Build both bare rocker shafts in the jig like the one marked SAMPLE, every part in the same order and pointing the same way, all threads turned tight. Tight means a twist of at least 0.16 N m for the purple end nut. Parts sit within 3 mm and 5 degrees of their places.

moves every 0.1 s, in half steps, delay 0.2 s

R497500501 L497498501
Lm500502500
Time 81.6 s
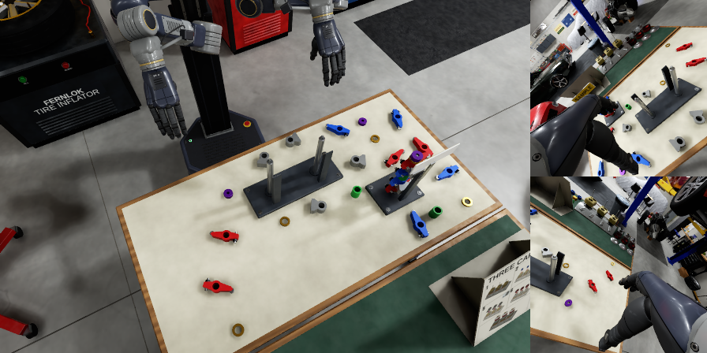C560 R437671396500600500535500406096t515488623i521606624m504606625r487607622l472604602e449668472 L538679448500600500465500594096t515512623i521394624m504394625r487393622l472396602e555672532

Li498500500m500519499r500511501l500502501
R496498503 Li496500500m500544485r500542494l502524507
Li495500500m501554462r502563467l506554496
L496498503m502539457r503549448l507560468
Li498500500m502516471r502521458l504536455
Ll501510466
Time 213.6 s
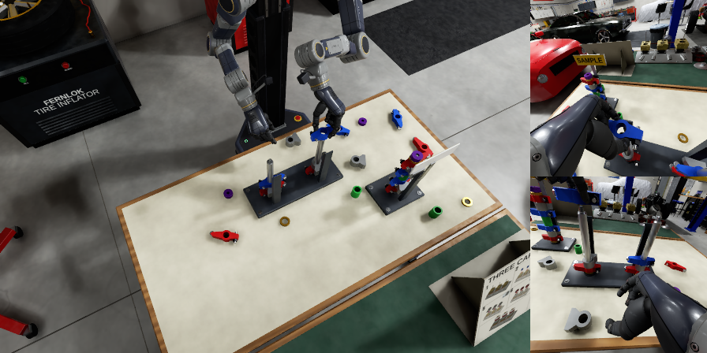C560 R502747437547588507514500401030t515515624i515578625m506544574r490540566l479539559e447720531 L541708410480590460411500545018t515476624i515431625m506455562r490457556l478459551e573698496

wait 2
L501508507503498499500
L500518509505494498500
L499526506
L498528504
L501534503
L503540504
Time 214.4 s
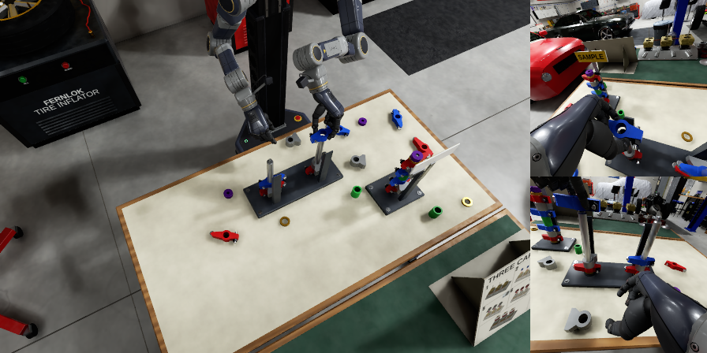C560 R502747437547588507514500401030t515515624i515578625m506544574r490540566l479539559e447720531 L541713411482591462410500543018t515476624i515431625m506455562r490457556l478459551e572700497

L501556503e508518517
L501570503
L501582503
L501586503
L501580503
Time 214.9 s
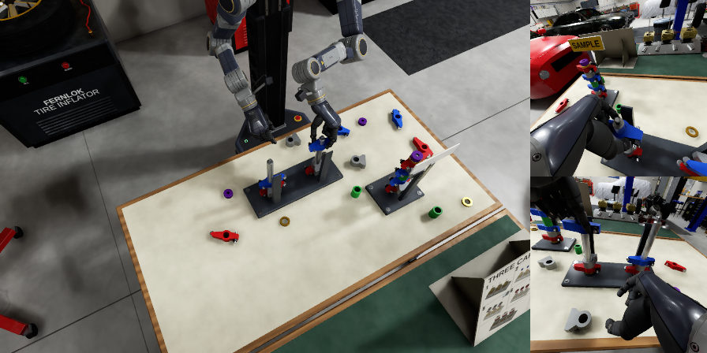C560 R502747437547588507514500401030t515515624i515578625m506544574r490540566l479539559e447720531 L542728411482591462410500543018t515476624i515431625m506455562r490457556l478459551e573706503

L500566504498498499500
L500546504498496499500
L501528503499496502500
L501512503
hold
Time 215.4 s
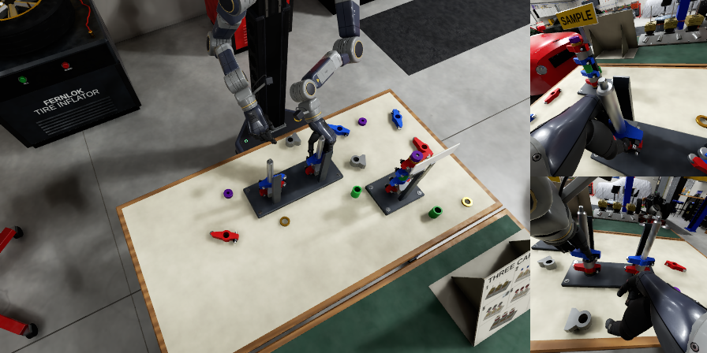C560 R502747437547588507514500401030t515515624i515578625m506544574r490540566l479539559e447720531 L541747411483591461409500541018t515476624i515431625m506455562r490457556l478459551e571710506

hold
hold
hold
hold
L502496501
hold
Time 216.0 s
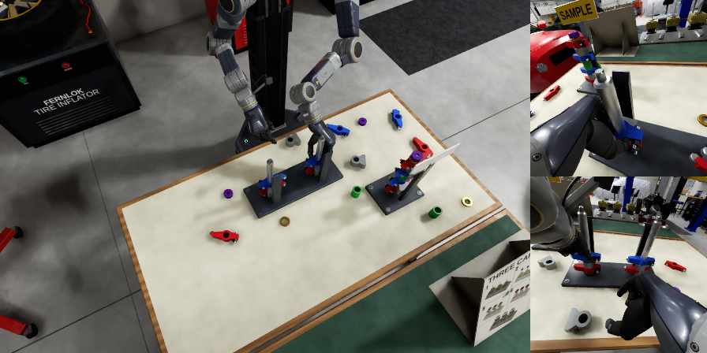C560 R502747437547588507514500401030t515515624i515578625m506544574r490540566l479539559e447720531 L541748411482590461409500541018t515476624i515431625m506455562r490457556l478459551e571710506

L501496503t503482496
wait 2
R490498498t499499500i500502500 Lt501491498i501508498
R479496492 L499496502499500497500t499500500i500501500
R464496483t500499500 L499486502t500502500i500499500
R452496475 L501476503500500500500t500503500i500498500
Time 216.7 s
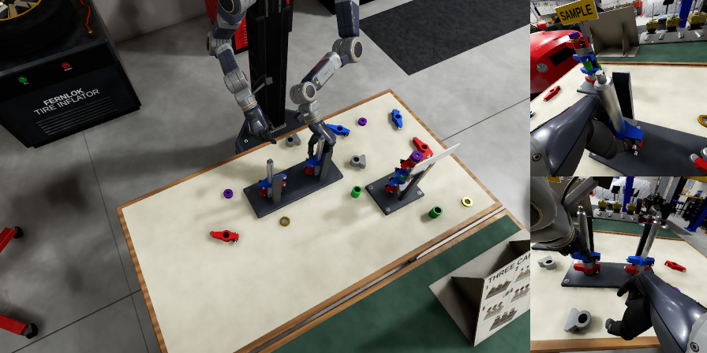C560 R500746436547588507514500401031t515515624i515579625m506544574r490540566l479539559e448721531 L542747411482590461409500541018t515476625i515430625m506455562r490457556l478459551e571709506

R450496474 L505466504t500503500i500497500
R454494476 L513462506500502500500t500507500i500494500m500501503r500501502l500501501e517494497
R456494477 L529472509500508500500t501505500m500501507r501503503l501502505
R459494479499498502500 L548486512499514502500m500501508r500502506l501501504
R471498486 L570494502497522501500m500500506r500501504l501502504
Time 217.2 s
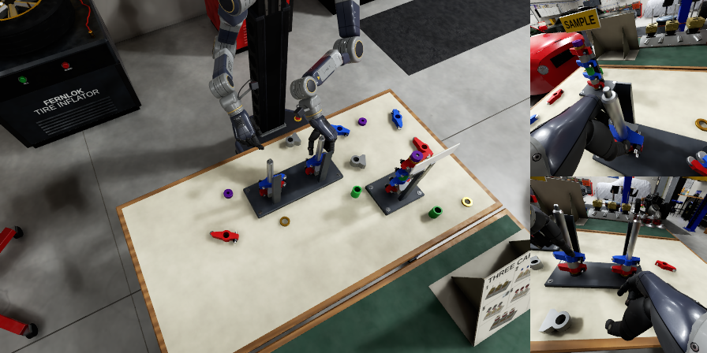C560 R487745429547588507514500401032t515515624i515579625m506544574r490540566l479539559e456725524 L543740412483590461409501542027t514483625i515425625m506456564r490458557l478459551e574709506

R485500495e510506487 L586498486497526501500i500499500m500500505r500500503l501501504
R494500499 L590504463496528503500r500500502l500500504
L584512445496526503500r500500502
L568522439496522503500r500500502
L551532444497516501500r500500502e520472476
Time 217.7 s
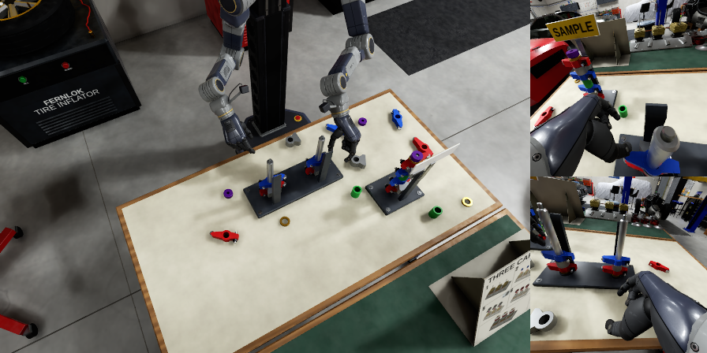C560 R482745426546588507515500401032t515515624i515579625m506544574r490540566l479539559e460727520 L563740407473589465421500561030t515484625i515423625m506456574r490460563l478461558e587711513

L539542445497512501500r500500502
L534550447497512501500
L524550458499508502500
L517542473500504500500
L509530486498502499500
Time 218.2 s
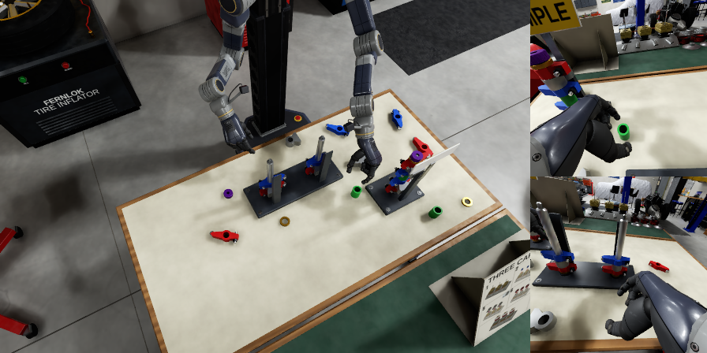C560 R482745426546588507515500401032t515515624i515579625m506544574r490540566l479539559e459727521 L576751392467589468431500572030t515484625i515422625m506456574r490460566l478461559e588703505

L503520495
L500510500
L499502502500500500500
hold
hold
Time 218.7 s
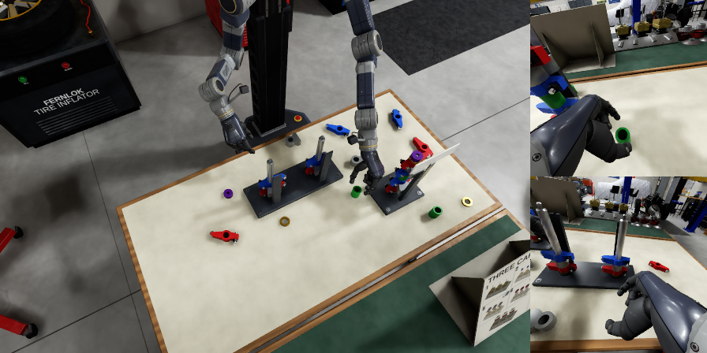C560 R482745426546588507515500401032t515515624i515579625m506544574r490540566l479539559e459727521 L578757388466588468432501573030t515484625i515422625m506456574r490460566l478461559e586701502

L500516504t500495500i500504500
L500532504499500502500i500505500
L500536504t500495500i500505500
L498528504t500495500i500505500
L500516504t500495500i500505500
